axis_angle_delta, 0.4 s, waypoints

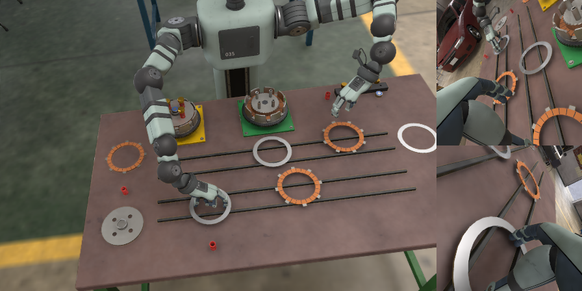R 637 -171 16, 12 -1 -99, 10 99 0, 81, tips 11 -5 105, 18 88 104, 4 88 105, -8 33 55. L 431 302 159, -1 -1 -100, -50 87 0, 74, tips 13 4 105, 20 -83 105, 5 -82 105, -8 -34 55. Base. Camera 1246 -106 1052, -63 -1 -78, 9 99 -9

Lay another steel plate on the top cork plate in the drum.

right position: -0.8 0.4 3.1; rotation: -1.00 0.01 -0.09 0.2; gripper: 8.1; thumb: 0.0 -2.0 -0.9; index: 0.2 0.7 -0.3; middle: -0.2 1.1 -0.3; ring: 0.0 0.0 0.1
left position: 0.0 0.0 0.0; gripper: 7.4; thumb: 0.0 0.0 0.0; index: 0.0 0.0 0.0; middle: 0.0 0.0 0.0; ring: 0.0 0.0 0.0
base: 0.0 0.0 0.0
